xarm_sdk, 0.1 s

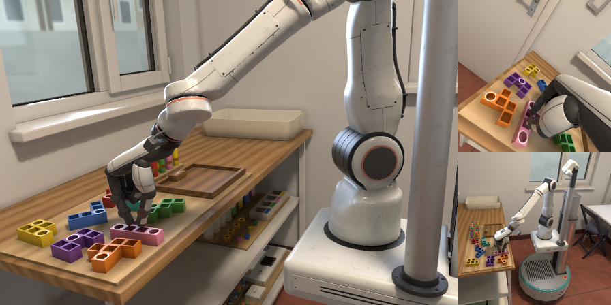R 506 232 64, 4 0 -100, 100 8 4, 0, tips 21 52 177, 23 81 179, 9 62 106, -14 57 94, -30 55 85. Base. Camera -63 840 426, 46 -85 -27, -89 -46 -5
arm.set_servo_cartesian([506.0, 232.4, 63.9, 177.6, 0.1, 94.7])
arm.set_gripper_position(0)
arm.move_thumb(21.0, 51.7, 176.7)
arm.move_index(22.5, 81.1, 178.5)
arm.move_middle(8.7, 61.9, 105.8)
arm.move_ring(-14.0, 57.1, 93.9)
arm.move_little(-29.9, 55.0, 84.5)
base.move(0.0, 0.0, 0.0)

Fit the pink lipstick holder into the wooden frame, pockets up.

arm.set_servo_cartesian([505.4, 232.2, 63.1, 178.1, 0.0, 94.6])
arm.move_thumb(20.8, 51.1, 176.8)
arm.move_index(22.3, 81.5, 178.6)
arm.move_middle(8.7, 61.5, 105.8)
arm.move_ring(-14.1, 57.3, 94.1)
arm.move_little(-29.4, 54.9, 84.5)
base.move(-0.1, 0.1, 0.0)
